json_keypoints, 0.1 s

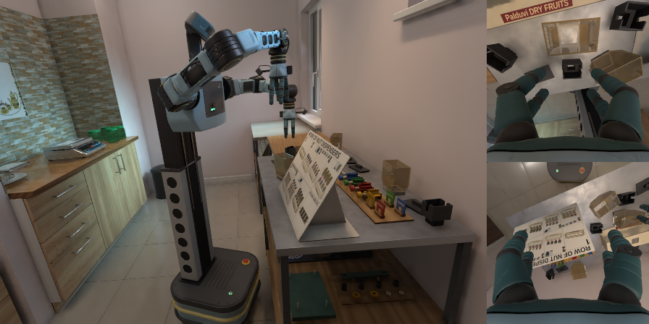R 411 -18 409, 0 0 -100, 0 100 0, 112, tips 19 -66 131, 19 66 131, -19 66 131, -19 -66 131. L 393 289 202, 0 -4 -100, 14 -99 4, 64, tips 19 41 131, 19 -40 132, -19 -40 132, -19 40 132. Base. Camera 627 -1050 494, -34 89 -30, 94 33 -9
{"right": {"points": [411.1, -17.5, 529.5, 410.8, -83.5, 409.6, 410.9, 48.2, 409.4], "thumb": [18.6, -65.8, 131.2], "index": [18.6, 65.7, 131.2], "middle": [-18.6, 65.7, 131.2], "ring": [-18.6, -65.7, 131.2]}, "left": {"points": [393.2, 293.2, 321.7, 398.9, 247.2, 203.3, 387.2, 330.5, 200.3], "thumb": [18.6, 40.8, 131.4], "index": [18.6, -39.6, 131.9], "middle": [-18.6, -39.6, 131.9], "ring": [-18.6, 39.6, 131.8]}, "base": [0.0, 0.0, 0.000]}

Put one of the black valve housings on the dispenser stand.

{"right": {"points": [411.3, -17.2, 529.4, 411.0, -83.3, 409.5, 411.0, 48.4, 409.3]}, "left": {"points": [371.3, 284.3, 260.8, 380.0, 235.3, 143.3, 364.2, 320.6, 138.7], "thumb": [18.6, 45.8, 130.4], "index": [18.6, -45.6, 130.9], "middle": [-18.6, -45.6, 130.9], "ring": [-18.6, 45.6, 130.8]}, "base": [-0.1, 0.0, 0.000]}
